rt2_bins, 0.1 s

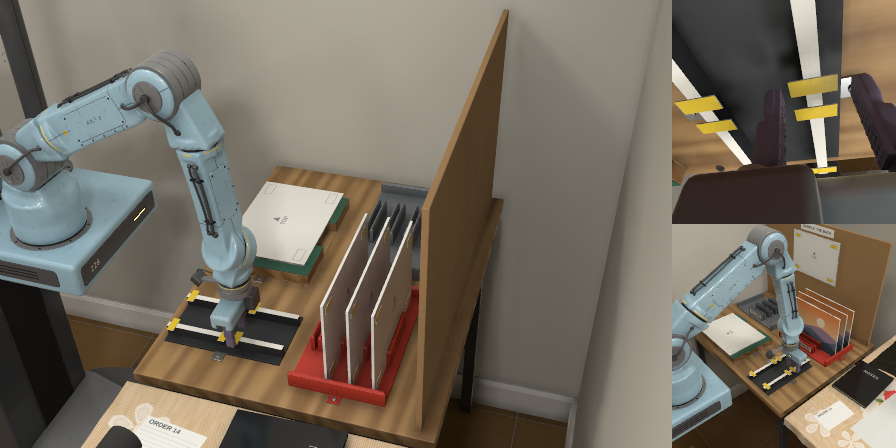R 496 -45 46, 0 0 -100, 1 -100 0, 44. Base. Camera 1095 -1105 1181, -28 75 -60, 95 32 -4

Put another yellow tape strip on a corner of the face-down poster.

0 128 127 126 128 128 128 99 128 128 128
